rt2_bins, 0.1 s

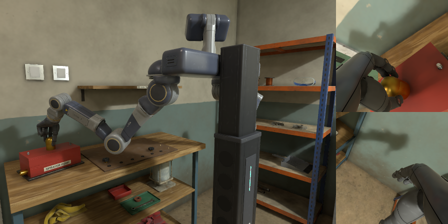R 231 -662 114, 0 0 -100, 100 0 0, 96, tips 15 -12 123, 21 106 124, 4 106 125, -13 107 122, -28 104 102. L 575 505 130, 3 9 -100, -98 -20 -5, 31, tips 15 -22 124, 24 -67 125, 6 -69 125, -10 -43 56, -22 -42 51. Base. Camera -487 698 398, 74 -66 -13, -67 -74 0

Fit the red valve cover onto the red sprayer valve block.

0 128 128 128 128 128 128 0 128 128 128 128 128 128 128 128 128 128 128 128 128 128 128 128 128 126 128 128 129 209 129 147 135 129 121 130 128 120 132 128 128 128 128 128 128 128 128 128
